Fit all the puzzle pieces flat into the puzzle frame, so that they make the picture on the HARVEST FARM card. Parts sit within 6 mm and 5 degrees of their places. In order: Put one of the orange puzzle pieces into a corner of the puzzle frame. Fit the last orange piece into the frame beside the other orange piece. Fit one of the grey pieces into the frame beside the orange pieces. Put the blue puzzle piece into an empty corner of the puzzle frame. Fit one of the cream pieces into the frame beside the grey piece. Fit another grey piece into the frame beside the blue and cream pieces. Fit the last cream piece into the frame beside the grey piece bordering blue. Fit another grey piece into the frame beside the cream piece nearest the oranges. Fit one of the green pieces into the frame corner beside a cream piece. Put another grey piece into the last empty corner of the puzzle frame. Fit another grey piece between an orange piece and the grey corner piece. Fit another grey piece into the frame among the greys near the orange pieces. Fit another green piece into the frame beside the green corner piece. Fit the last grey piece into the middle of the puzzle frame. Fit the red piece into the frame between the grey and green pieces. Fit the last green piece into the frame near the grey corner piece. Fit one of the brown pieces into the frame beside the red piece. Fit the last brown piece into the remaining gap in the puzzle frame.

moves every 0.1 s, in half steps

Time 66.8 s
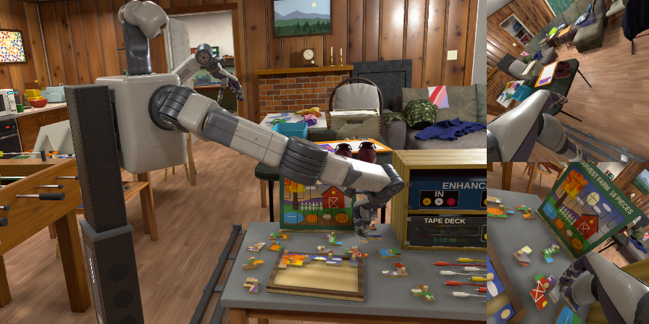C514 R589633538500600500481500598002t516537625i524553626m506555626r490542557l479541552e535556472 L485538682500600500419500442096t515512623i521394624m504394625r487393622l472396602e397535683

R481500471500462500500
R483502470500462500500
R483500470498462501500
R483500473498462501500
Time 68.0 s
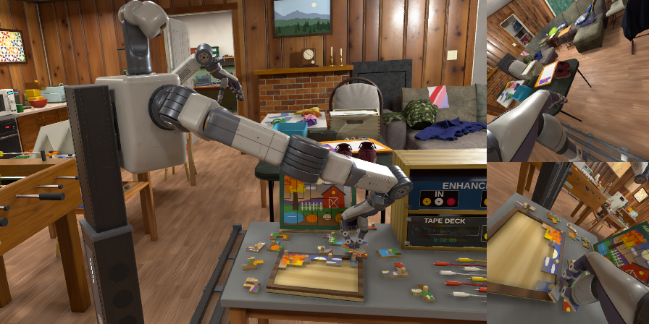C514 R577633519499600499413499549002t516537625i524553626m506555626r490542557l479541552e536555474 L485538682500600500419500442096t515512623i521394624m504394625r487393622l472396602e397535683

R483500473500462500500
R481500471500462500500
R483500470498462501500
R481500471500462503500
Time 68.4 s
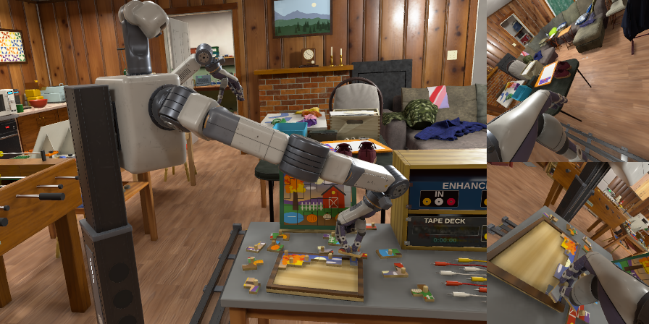C514 R573633513499600499403499523002t516537625i524553626m506555626r490542557l479541552e536554473 L485538682500600500419500442096t515512623i521394624m504394625r487393622l472396602e397535683

R483500473500464503500
R483500473500464500500t502509497
R485500476500466500500e499488490
R486502480498470501500
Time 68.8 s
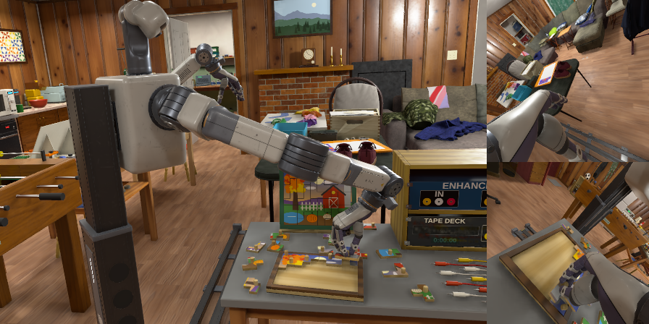C514 R570633508499600499400499500002t516537625i524554626m506555626r490542557l479541552e535553471 L485538682500600500419500442096t515512623i521394624m504394625r487393622l472396602e397535683

R493506488500480500500
R496514495500490500500
R499520498
R500522500
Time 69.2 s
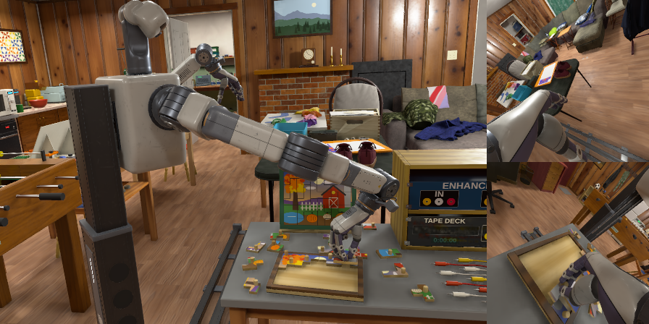C514 R568635506499600499401498487002t516537624i524554626m506554626r490542557l479541552e535553471 L485538682500600500419500442096t515512623i521394624m504394625r487393622l472396602e397535683

R500518500
R501510502
R501504502
R500502500
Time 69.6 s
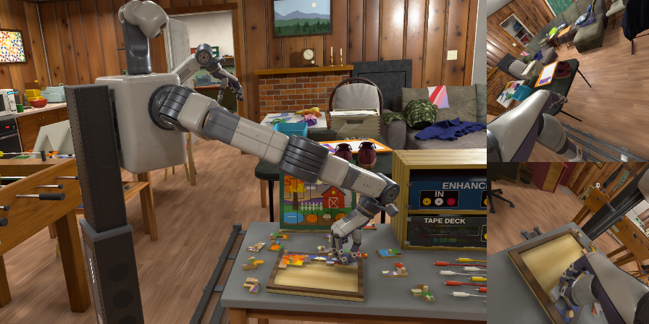C514 R568638506498600499401498488002t516537624i524554626m506554626r490542557l479541552e535555472 L485538682500600500419500442096t515512623i521394624m504394625r487393622l472396602e397535683

hold
hold
R500500500501496502500
R500500500500494503500
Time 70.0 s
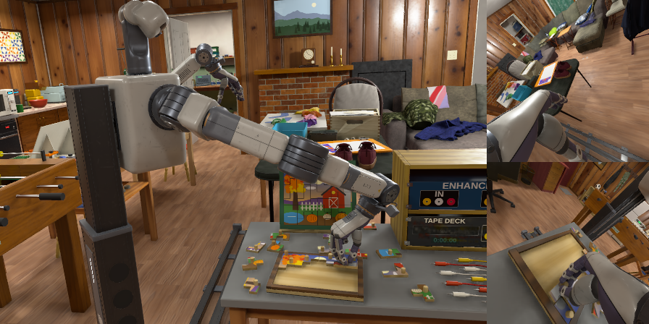C514 R568638506498600499401498486002t516537624i524554626m506554626r490542557l479541552e535555472 L485538682500600500419500442096t515512623i521394624m504394625r487393622l472396602e397535683

R500500500500492503500
R500502500500492503500
R500504500
R500508500
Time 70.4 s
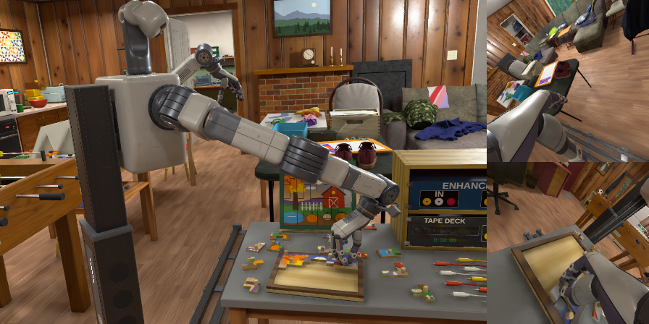C514 R568638506496600499402496482002t516537624i524554626m506554626r490542557l479541552e536555474 L485538682500600500419500442096t515512623i521394624m504394625r487393622l472396602e397535683

R500510500
R500510503
R501508504t500509498i498495498
R502506506500502500500
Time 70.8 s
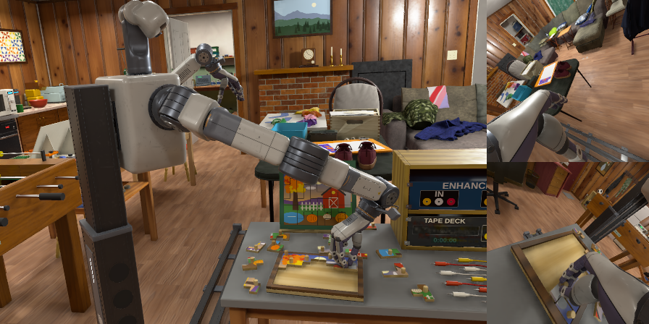C514 R568640506496600499402496482002t516537625i524554626m506554626r490542557l479541552e536556475 L485538682500600500419500442096t515512623i521394624m504394625r487393622l472396602e397535683

R502504506
R501504504
hold
R500502500
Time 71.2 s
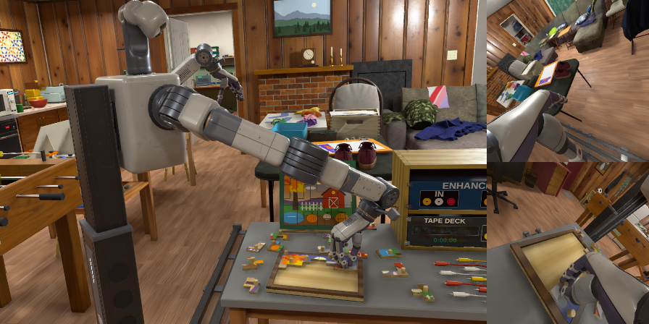C514 R568641507496600499402496483002t516537625i524554626m506555626r490542557l479541552e536557476 L485538682500600500419500442096t515512623i521394624m504394625r487393622l472396602e397535683

hold
hold
R500502500500498500500
Rt500507498i499496499m500497499
R500502500500498500500t500502499i500499499m500499499
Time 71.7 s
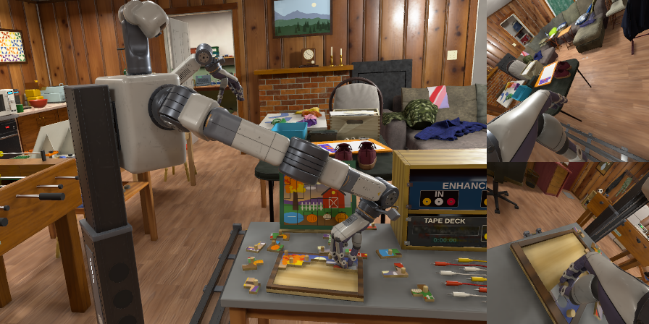C514 R568641507497600499402496482003t516537625i524555626m506555626r490542557l479541552e536557476 L485538682500600500419500442096t515512623i521394624m504394625r487393622l472396602e397535683

Rt500499500i500501500m500501500
Rt500496500i500503500m500503500
Rt500494500i500505500m500505500
R500498500t499493500i500508500m500507500r500498503l500499503
R500490500i500505499m500505499r501497504
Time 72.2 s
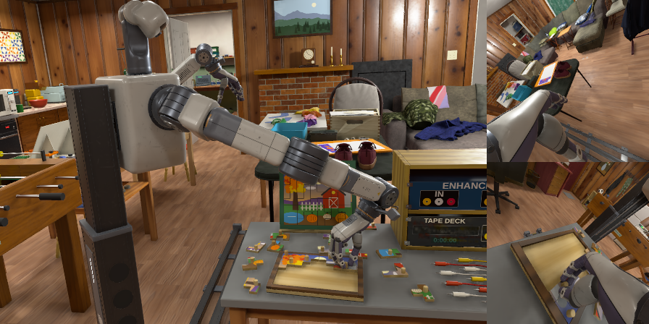C514 R568641507497600499402496481012t516533625i524560626m506560626r490542558l479541552e536557476 L485538682500600500419500442096t515512623i521394624m504394625r487393622l472396602e397535683

R503478500500504500500t499498500i500502500m500502500r500499506
R504470505500508500500t499499500i500501500m500502500l501498503
R509474511499520498500t499500500m500501500r500501503l501498503
R514484517500530497500r500500502
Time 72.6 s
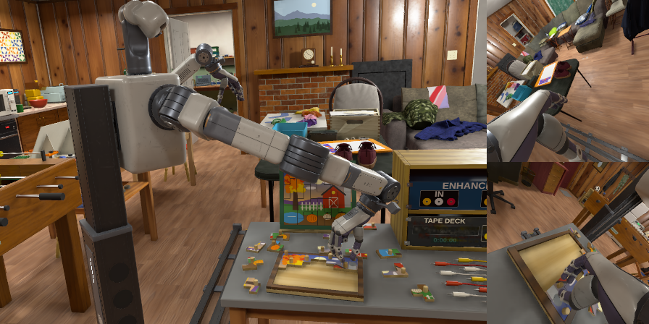C514 R569636508497600499401497488018t515530625i524563626m506563626r490540564l479539557e536555474 L485538682500600500419500442096t515512623i521394624m504394625r487393622l472396602e397535683

R519494523500536497500t500501500r500500502l500500502
R523498528500538497500
R524500529499538496500
R522500529499538496500l500501501e506498510
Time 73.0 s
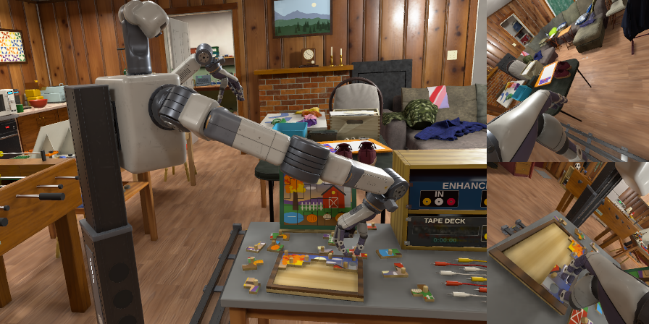C514 R574635513499600499401499515018t515531625i524563626m506563625r490540566l479539559e537556476 L485538682500600500419500442096t515512623i521394624m504394625r487393622l472396602e397535683

R521500532500538497500
R524498532502540496500
R524500532501540494500
R523500533499538496500
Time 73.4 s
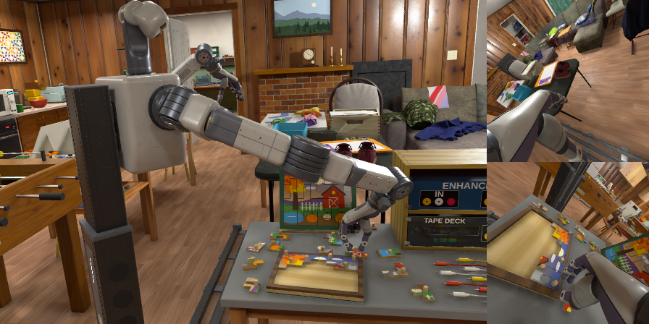C514 R579635520501600499410502543018t515531625i524563626m506563625r490540566l478539559e537556478 L485538682500600500419500442096t515512623i521394624m504394625r487393622l472396602e397535683

R524500538502538496500
R524500538502538496500
R523500540502538496500
R525500542502538496500
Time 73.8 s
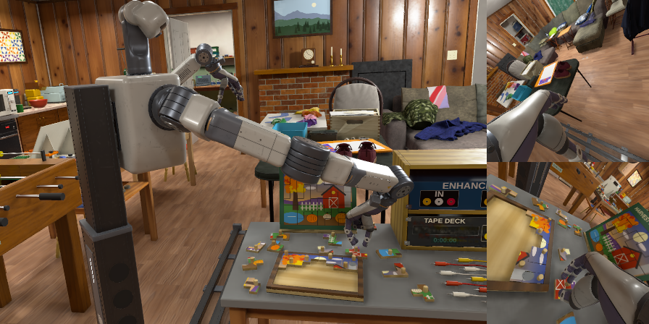C514 R584635528503600498425504566018t515531625i524563626m506563625r490540566l478539559e537558480 L485538682500600500419500442096t515512623i521394624m504394625r487393622l472396602e397535683

R524500545502540496500
R526500546502540496500
R525500549503538495500
R527500551503538495500e504498507
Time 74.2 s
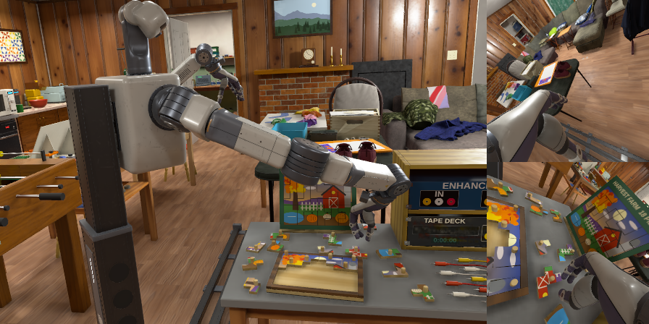C514 R589635538506600498447505584018t515531625i524563626m506563625r490540566l478539559e537559482 L485538682500600500419500442096t515512623i521394624m504394625r487393622l472396602e397535683

R526500553503538495500
R528498555502538496500
R527498558503538495500
R526500559503538495500
